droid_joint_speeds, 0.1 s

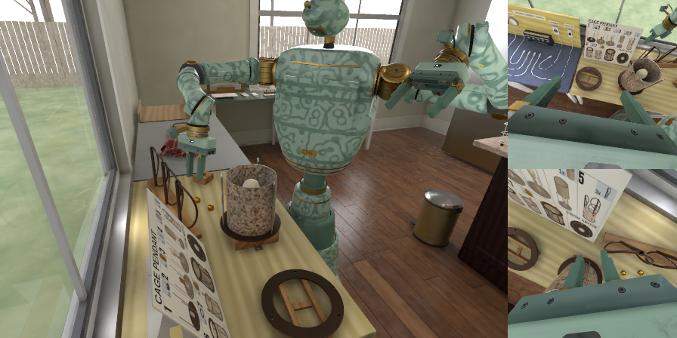R joints 95 43 -100 89 -124 87 28, 553 -247 283, 21 -1 -98, -8 -100 -1, 30. L joints 59 79 -20 126 -108 91 -25, 416 292 531, 59 -44 -68, -67 -73 -10, 110. Torso joints 426. Base. Camera 1175 253 698, -80 -39 -45, -44 90 2

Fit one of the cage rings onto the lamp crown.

[-0.04, 0.14, -0.03, -0.46, 0.32, 0.29, -0.26, 0.72, 0.01, 0.00, 0.00, 0.00, 0.00, 0.00, 0.00, 0.00, 0.000, 0.000, 0.000, 0.00]
